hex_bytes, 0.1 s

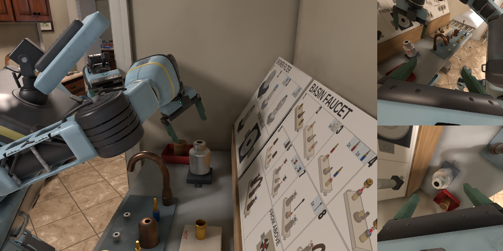R -3 307 828, 33 91 25, -73 41 -55, 110. L -267 243 966, 43 50 -76, -90 14 -42, 110. Camera 503, -1 34 94, 100 2 0

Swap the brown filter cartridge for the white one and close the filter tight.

7FE8287AA87A806739000800800800800800800000
